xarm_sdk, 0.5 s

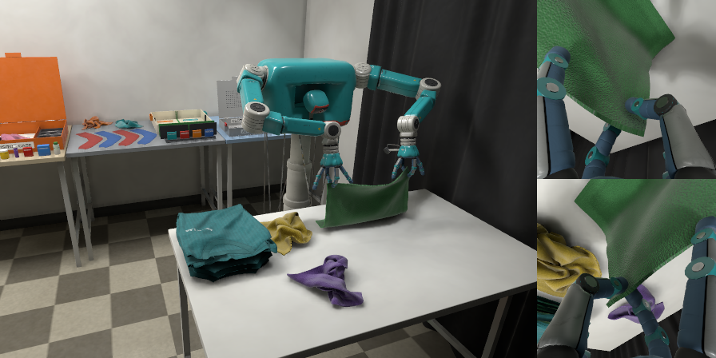R 462 -78 1004, 25 1 -97, 97 1 25, 0, tips 0 -7 120, 85 0 118, 0 6 119, -77 0 121. L 459 289 1003, 25 0 -97, -97 0 -25, 0, tips 0 8 120, 75 0 122, 0 -4 119, -75 0 122. Base. Camera 1690 -830 1615, -86 34 -39, 35 93 3
right.set_servo_cartesian([461.9, -77.8, 1004.0, 165.3, -0.1, 90.8])
right.set_gripper_position(0)
right.move_thumb(0.0, -7.1, 119.8)
right.move_index(85.0, 0.0, 117.5)
right.move_middle(0.0, 5.6, 119.4)
right.move_ring(-77.5, 0.0, 121.5)
left.set_servo_cartesian([459.1, 288.9, 1003.0, -165.6, 0.0, -89.9])
left.set_gripper_position(0)
left.move_thumb(0.0, 7.7, 120.1)
left.move_index(75.1, 0.0, 121.9)
left.move_middle(0.0, -3.7, 119.4)
left.move_ring(-75.2, 0.0, 122.2)
base.move(0.0, 0.0, 0.0)

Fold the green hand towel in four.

right.set_servo_cartesian([493.8, -76.8, 972.6, 163.0, -0.1, 90.8])
right.move_thumb(0.0, 8.6, 107.5)
right.move_index(84.8, 0.0, 118.0)
right.move_middle(0.0, -18.5, 99.7)
right.move_ring(-77.4, 0.0, 121.5)
left.set_servo_cartesian([491.0, 289.0, 970.9, -163.4, 0.2, -90.0])
left.move_thumb(0.0, -9.3, 108.0)
left.move_index(75.7, 0.0, 122.1)
left.move_middle(0.0, 20.2, 99.5)
left.move_ring(-75.1, 0.0, 122.3)
